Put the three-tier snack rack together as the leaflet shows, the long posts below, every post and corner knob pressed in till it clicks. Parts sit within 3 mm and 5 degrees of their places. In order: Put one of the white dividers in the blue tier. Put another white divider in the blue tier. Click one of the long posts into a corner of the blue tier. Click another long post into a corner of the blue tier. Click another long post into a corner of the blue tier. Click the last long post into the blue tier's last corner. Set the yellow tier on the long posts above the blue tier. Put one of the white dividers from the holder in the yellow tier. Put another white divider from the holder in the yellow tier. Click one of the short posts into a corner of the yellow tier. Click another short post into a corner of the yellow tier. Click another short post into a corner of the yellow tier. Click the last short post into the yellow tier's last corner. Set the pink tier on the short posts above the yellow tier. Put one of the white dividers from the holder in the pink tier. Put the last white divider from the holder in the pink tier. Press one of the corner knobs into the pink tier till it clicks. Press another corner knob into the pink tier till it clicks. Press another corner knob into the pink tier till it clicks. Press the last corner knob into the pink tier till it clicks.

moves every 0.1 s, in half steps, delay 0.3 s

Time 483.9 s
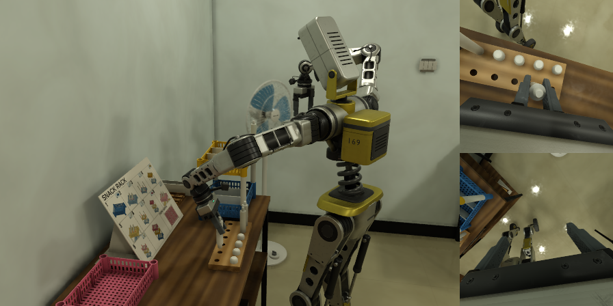C518 R586616764500600500568500574110e656547753 L491680609547588494487500401022e508596565

L502420567500478500500
L498422570499478498500
L497424571500478497500
L495428572502478499500
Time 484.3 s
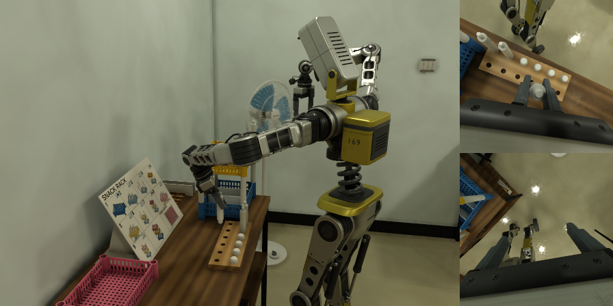C518 R586616764500600500568500574110e656547753 L492661622547588502504500400022e507595566

L494430573500478500500
Re500502500 L492432577500478500500e471478541
L490434581500478500500
L488438583500478500500
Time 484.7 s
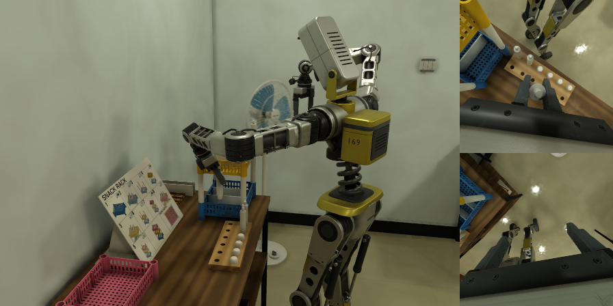C518 R586616764500600500568500574110e656547753 L491645638547588510521500402022e502594572

L490444584500478500500
L488448588501478502500
L486452592503478500500
L485458595502478499500
